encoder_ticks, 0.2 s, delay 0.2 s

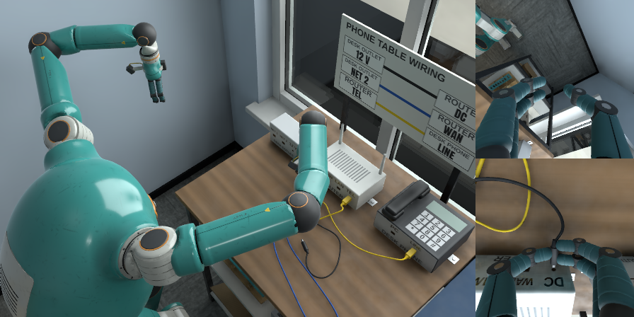R joints 114 54 -80 74 96 -85 -48, 621 -167 34, 1 1 -100, -7 100 1, 5, tips 0 -12 129, 12 10 130, -12 10 130. L joints 138 103 -100 115 -72 89 94, 438 364 134, 0 -1 -100, 56 83 -1, 28, tips 0 23 146, 12 -22 147, -12 -22 146. Torso joints 361. Base. Camera -48 -783 1175, 37 54 -76, 78 -62 -7
3349,2660,1138,2892,3140,1076,1497,5,0,-12,129,12,10,130,-12,10,130,3614,3223,911,3353,1231,3060,3113,28,0,23,146,12,-22,147,-12,-22,146,361,0,0,2048

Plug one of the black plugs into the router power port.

3351,2642,1140,2852,3139,1071,1476,0,0,-2,123,12,2,126,-12,1,125,3614,3223,910,3352,1231,3060,3112,27,0,24,146,12,-22,146,-12,-22,146,361,0,0,2048
